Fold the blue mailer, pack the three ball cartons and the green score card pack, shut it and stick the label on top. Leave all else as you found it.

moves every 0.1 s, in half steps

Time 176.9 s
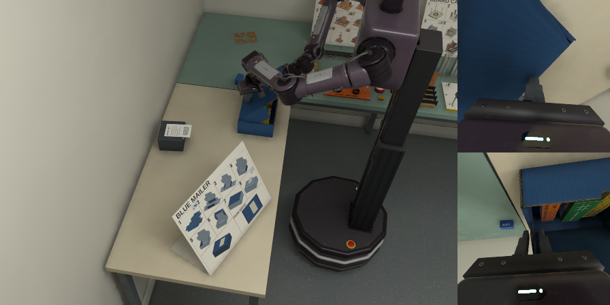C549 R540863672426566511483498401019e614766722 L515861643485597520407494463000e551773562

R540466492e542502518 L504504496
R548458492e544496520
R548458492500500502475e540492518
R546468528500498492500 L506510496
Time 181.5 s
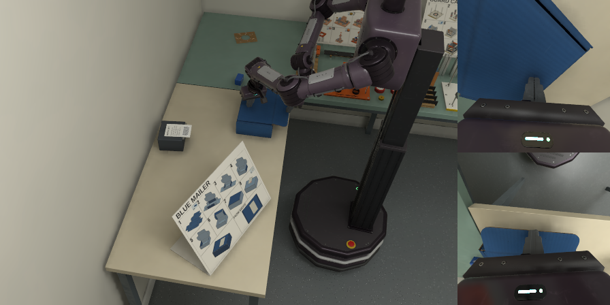C549 R563874637472596505500505400000e598776703 L518869642485597519407493464000e553775563

R498566492e498520480
R504554496500498502500 L504524496
R502538500
R504522502 L504526496
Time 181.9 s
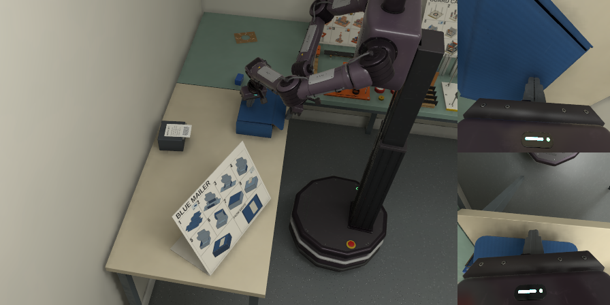C549 R564884636471596505501506400000e597779700 L518869642485597520407493465000e553775563

hold
hold
hold
R488506500502500514500 L508524496
R478508500504500528500 L510522494
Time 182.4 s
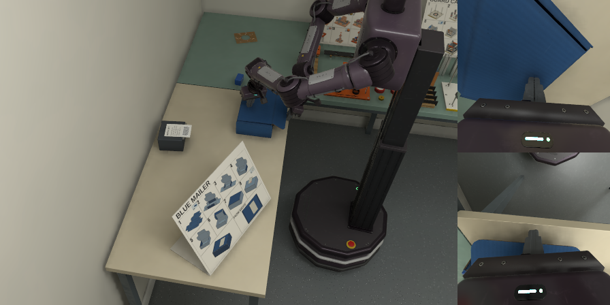C549 R563885636467594506501506400000e598780700 L518869642485597520407492465000e553775563

R476496502504500528500 L512520494
R474482502504500524500 L514516494
R466470504502502518500 L514510494
R462458504500502512500e490478508 L514506494
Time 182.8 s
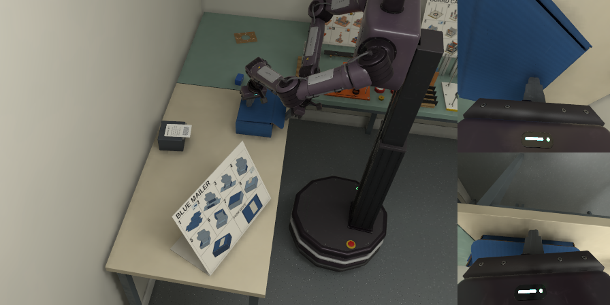C549 R560883637453588508500509400000e596778700 L518868643483596520407491464000e553775562

R462450504e494478512 L516504494
R464446504e500482516 L514504494
R468446502500502498500e504488516 L510506494
R470450502498500494500e506494512 L508510494
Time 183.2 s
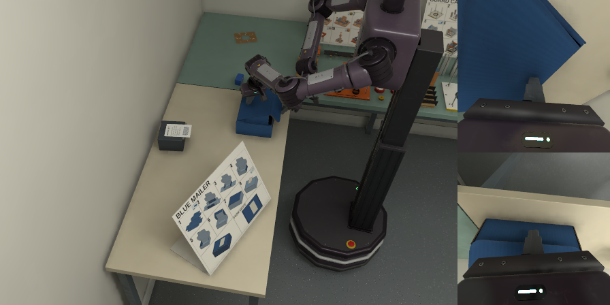C549 R555874637452588508499509400000e596775703 L517864643483596521407491465000e552774561

R466460502498500488500e504500506 L508512494
R462470504498500482500e496500494 L510516494
R460480504496500476500e486496486 L510520494
R462486504496500476500e478494480
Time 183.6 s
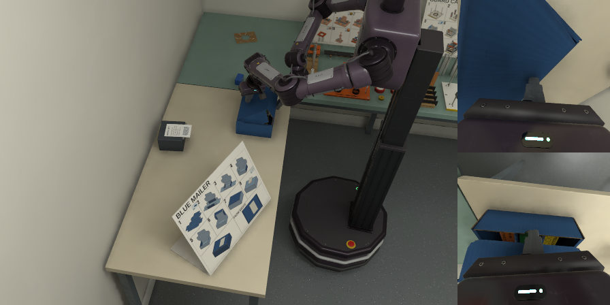C549 R549869638466594506501506400000e596775702 L516862643483596521407492464000e551773561

R474488502496502484500
L516526492
R494490498
L520524492
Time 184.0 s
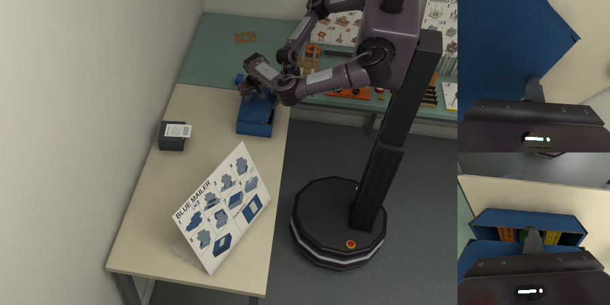C549 R546868639474596504501505400000e594775701 L515862643483596521407491464000e551773561

R494490498500500500500
R490492502498500490500 L516528494
R488492506496500478500 L506526498
R490486506496500474500 L506524498
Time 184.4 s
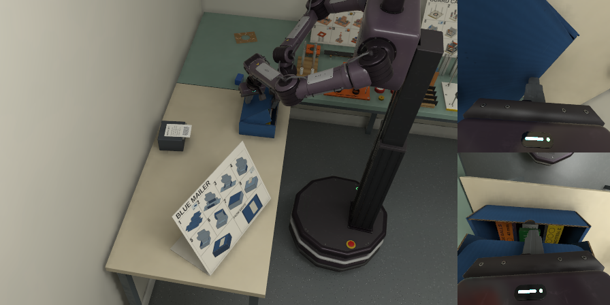C549 R546867639482598503501503400000e593774699 L516864643484597520407492465000e552773562

R492484504496498476500 L510522498
R496486500498498486500 L510520498
hold
hold
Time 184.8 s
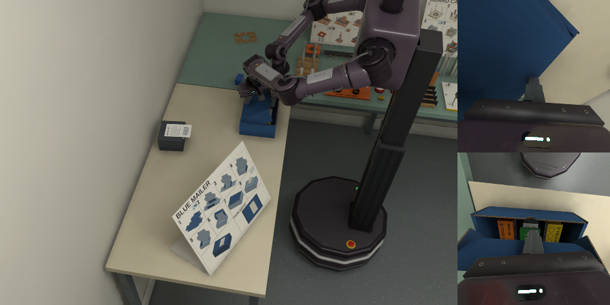C549 R545866640493600501502501400000e590773696 L515865643484597520407492464000e552773562

R504508500502498506500 L518518496
R512520498502498512500 L518520496
R514526498502498514500 L518522496
R512524498502498516500 L516524496
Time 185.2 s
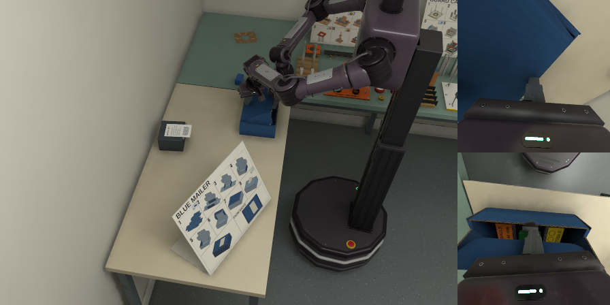C549 R547870639485599502503502400000e593775698 L516866643484597520407492464000e552774562

R508512498502500512500 L516526496
R504498500502500508500 L514528496
R504480500502500510500 L512530496
R506470500502500512500 L512532496
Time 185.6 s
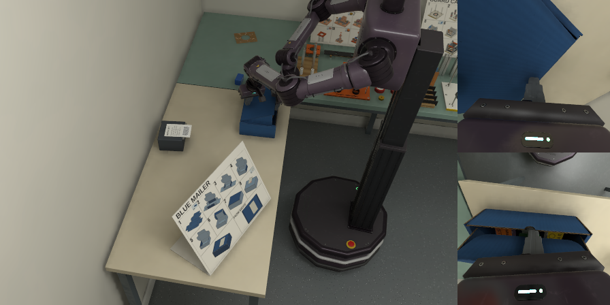C549 R549871639478598503503504400000e595776701 L516866643484597520407492465000e552774563

R502478500
hold
hold
L512530496
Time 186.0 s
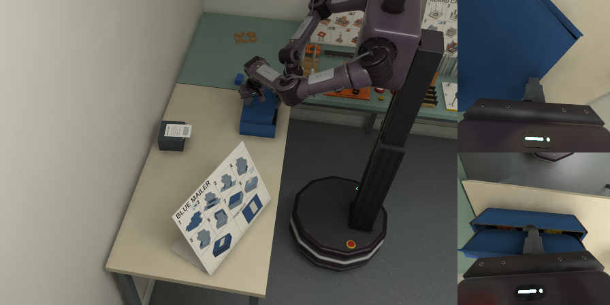C549 R550868639475597504503505400000e596775702 L516867643484597520407492465000e552774563

R498494500
R508494500
R520492500500498502500e504494510 L512532496
R528490500e506494512 L512532496
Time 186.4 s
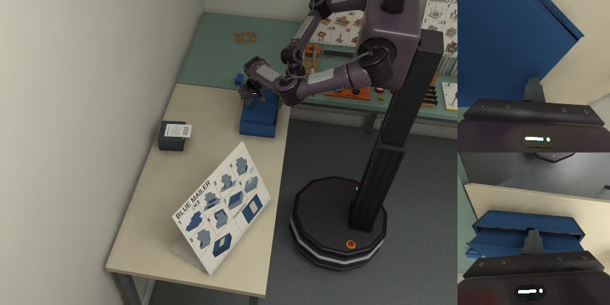C549 R553867639474596504503505400000e597775703 L516867643484597520407492465000e553775563

R532486498500500504500e508496512 L510532496
R532482496 L510532498
R500500500500500500500 L500500500500500500500
hold
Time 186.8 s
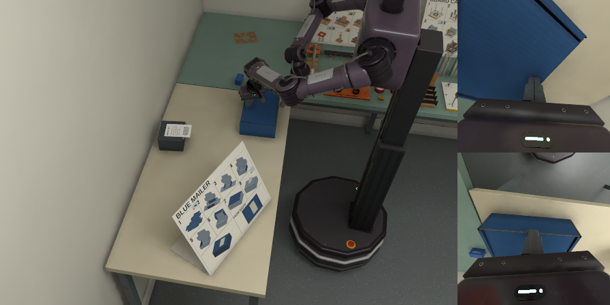C549 R555866639472596504503505400000e598775705 L516869643485597520407492465000e553775564

L500500500
hold
hold
hold
hold
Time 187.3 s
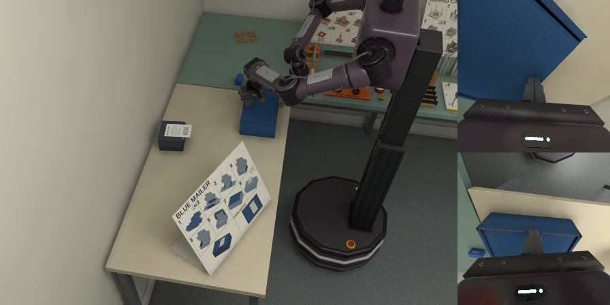C549 R555866639473596503503504400000e598775704 L516869643485597520407492465000e553775563

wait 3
L504502498
R508498498 L506510498
R514496496 L508518496500500498500
R522490496 L508522496
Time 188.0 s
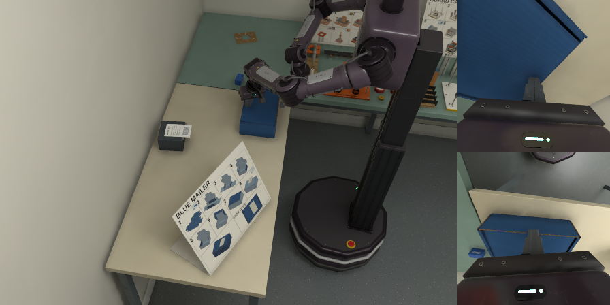C549 R557865638473596503503504400000e598775705 L516869643484597520407492465000e553775563

R526486498 L508526496
R524482498 L506530496
R520482498 L506532496
R512490500 L506534496
